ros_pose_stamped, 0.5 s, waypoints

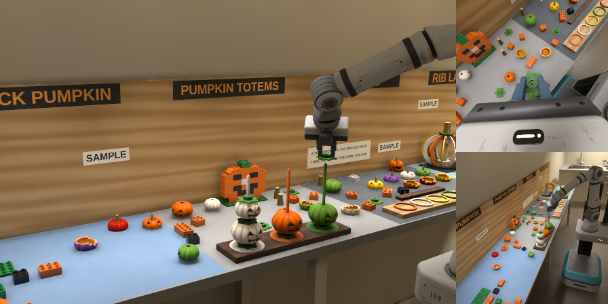R 212 -388 1040, -46 -42 -78, -68 73 1, 23. Base. Camera 1152 578 1334, -52 -82 -22, -84 54 1
pose: {position: {x: 0.2120, y: -0.3883, z: 1.0395}, orientation: {x: 0.349, y: -0.878, z: 0.118, w: 0.307}}
gripper: {position: 0.0232}
base: {forward: 0.0000, left: 0.0000, turn_left: 0.000}

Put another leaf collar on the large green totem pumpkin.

pose: {position: {x: 0.2127, y: -0.3888, z: 0.9627}, orientation: {x: 0.348, y: -0.878, z: 0.120, w: 0.305}}
gripper: {position: 0.0184}
